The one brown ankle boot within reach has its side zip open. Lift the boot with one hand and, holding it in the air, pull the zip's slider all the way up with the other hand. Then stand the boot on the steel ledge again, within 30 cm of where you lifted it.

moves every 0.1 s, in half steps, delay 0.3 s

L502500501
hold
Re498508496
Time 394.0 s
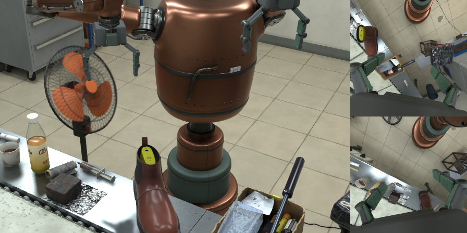C530 R453667605500600500597500524138e390623659 L569620554500600500597500524138e594581635

R502498501
R502498501e499512492
Re497516490
hold
Re499518489 L500498500
hold
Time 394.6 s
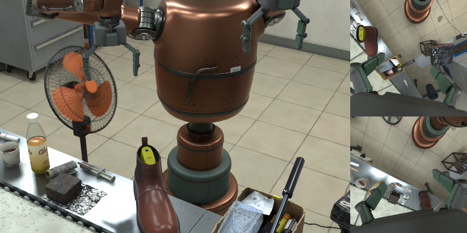C530 R453667605500600500597500524138e389625658 L569620554500600500597500524138e594581635

Re498522486
hold
Re498524483
Re498524483
Re498530480
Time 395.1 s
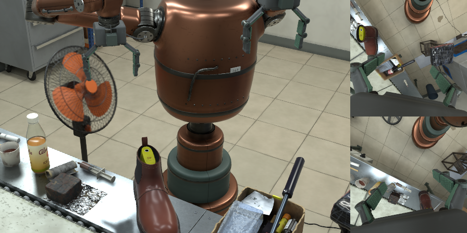C530 R453667605500600500597500524138e389629656 L569620553500600500597500524138e594581635

Re501526480
Re499532479
Re500534477 L502500501
Re501540473 L502500501500500500460
R502504494498506496500 L496508502503496505460
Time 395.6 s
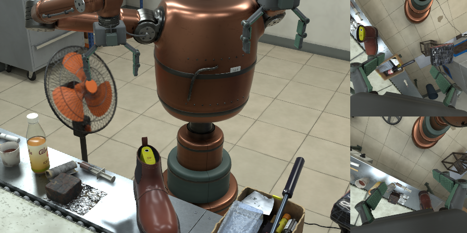C530 R453667605500600500597500524138e389634653 L569620553500600500597500524138e594581635

R504512483496512489500 L490518500506490512460
R507520469494520482500 L480538499513480523460
R508524461493524477500 L470552499519472533460e541538471
R511526455491528473500 L461568497525464543460e567552464
R513524452490530471500 L457574496527460550460e592564461
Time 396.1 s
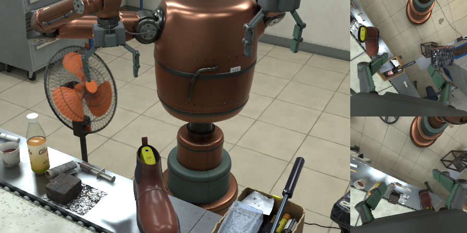C530 R454669603505600498598495519138e388643649 L567622553494600503596505529115e595582633

R514522450490530471500 L456578498527458552460e611574463
R517520450488530473500 L454578499529458554460e620588468
R518518448492532478500 L454576499529458554460e625604472
R521518442495536483500 L454576497529456554460e626616477
R529516428503546493500 L454576497529456554460e623634483
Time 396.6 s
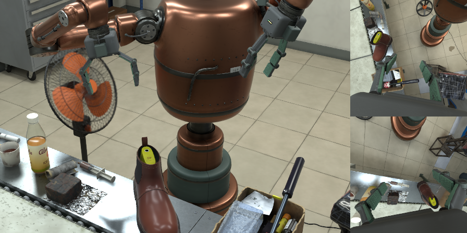C530 R456674593523597489597476500138e388657650 L558638553461591515579525556069e613595626

R538516418510554500500 L455576495529456554500e613636493
R539510419513556506500e520382449 L461566497525462548500e596630502
R535506428511550506500e527398447 L470554496522468540500e572606506
R528500436509544505500e530452437 L473544499517474534500
R527500440507540503500e538496420 L471542498515476530500e551582510
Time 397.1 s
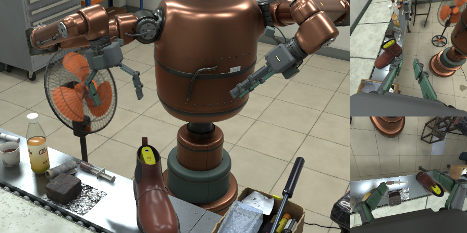C530 R462677578523596484591473468138e390647645 L549654552427567514547534582024e636621622

R534498432509544505500e550526396 L468548498517472534500e548594513
R541498423512548507500 L468556495520470536500
R551498413514556508500e580520377 L467564494523466542500e545616523
R558498405517562508500e590496377 L463570496527462547500e543632532
R558496398515566510500e604486383 L460574496527460550500
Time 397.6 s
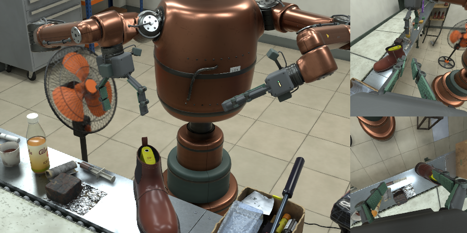C530 R468678564515598486576479439138e398645627 L542664551412546505521531593020e646639625

R557496397515566510500 L458574495527458552500e526650541
R555498403515562510500e609486405 L463568496525460548500e515644542
R549498416514556508500e595472425 L467562497522464543500e503628538
R538498433511544506500e577464449 L471548498518472535500e500578526
R527498450506534505500e556466465 L478536498513478526500e494570523
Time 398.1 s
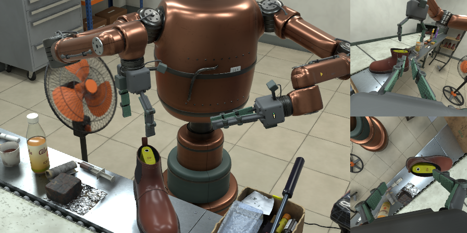C530 R480678543504600495542494410138e419644603 L534679550402516485487513598020e653667631

R516498467503522502500e535474479 L486524499509486517500
R508500481e516488492
hold
hold
hold
